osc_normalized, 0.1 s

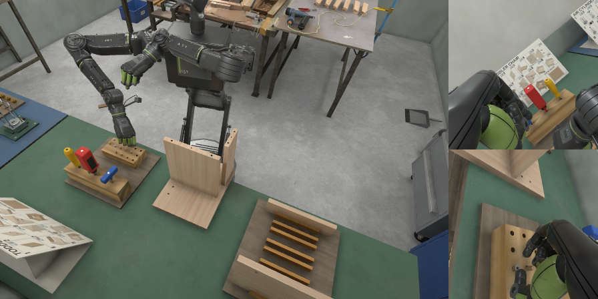R 414 -236 877, 14 -12 -98, 68 74 1, 9, tips 17 30 107, 18 64 108, 6 43 74, -10 40 66, -21 39 60. L 358 -195 1166, 27 -28 -92, -81 45 -38, 0, tips 21 -44 80, 17 -47 124, 6 -43 74, -10 -40 66, -22 -39 59. Base. Camera 1086 289 1778, -63 -8 -77, -19 98 6

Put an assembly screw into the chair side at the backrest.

[0.008, -0.017, -0.034, 0.000, 0.000, 0.000, 0.81, 0.000, 0.000, 0.000, 0.000, 0.000, 0.000, 0.000, 0.000, 0.000, 0.000, 0.000, 0.000, 0.000, 0.000, 0.000, 0.000, 0.000, 0.000, 0.000, 0.000, 0.000, 1.00, 0.000, 0.000, 0.000, 0.000, 0.000, 0.000, 0.000, 0.000, 0.000, 0.000, 0.000, 0.000, 0.000, 0.000, 0.000, 0.000, 0.000, 0.000]
